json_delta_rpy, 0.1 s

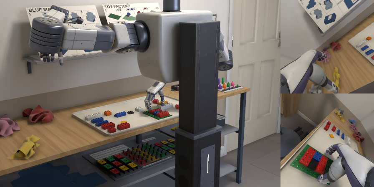R 432 -211 56, -2 0 -100, 2 100 0, 81, tips 15 -2 124, 24 94 126, 6 95 125, -10 41 61, -22 40 55. L 379 381 397, 0 0 -100, -100 0 0, 96, tips 15 12 123, 21 -106 124, 4 -106 125, -13 -107 122, -28 -104 102. Base. Camera -1052 956 658, 78 -56 -27, -59 -81 -3

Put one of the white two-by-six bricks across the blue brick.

{"right": {"grip": 0.79, "ring": {"ring_x": 0.4, "ring_y": 0.4, "ring_z": 1.3}, "little": {"little_x": 0.1, "little_y": -0.8, "little_z": 1.6}}}
